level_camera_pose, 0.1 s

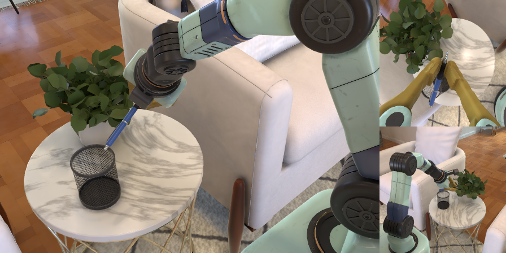R -85 423 579, -28 75 59, 80 53 -29, 8. Camera 1104, -1 65 76, 100 1 0
R479606395472575559580553471008

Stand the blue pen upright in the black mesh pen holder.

R473603393468568566584552486005
